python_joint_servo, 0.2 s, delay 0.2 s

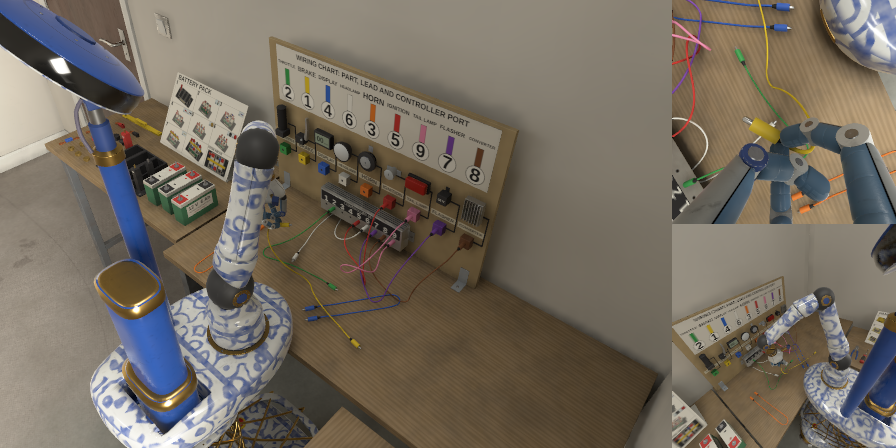R joints 10 18 54 117 -28 70 -63, 352 150 193, -4 -32 -95, -54 80 -25, 14, tips 0 28 102, 8 0 133, -8 0 133. Torso joints 525. Base. Camera -415 -755 1236, 56 50 -66, 67 -74 1
arm.servo_j([0.168, 0.322, 0.948, 2.048, -0.490, 1.221, -1.103])
arm.gripper.move(0.014)
arm.move_thumb(0.000, 0.028, 0.102)
arm.move_index(0.008, 0.000, 0.133)
arm.move_middle(-0.008, 0.000, 0.133)
torso.move(0.525)
base.move(0.000, 0.000, 0.000)

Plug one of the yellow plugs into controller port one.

arm.servo_j([-0.003, 0.598, 0.936, 1.793, -0.808, 1.281, -1.477])
arm.gripper.move(0.000)
arm.move_thumb(0.000, 0.028, 0.101)
arm.move_index(-0.005, -0.001, 0.124)
arm.move_middle(0.005, -0.001, 0.125)
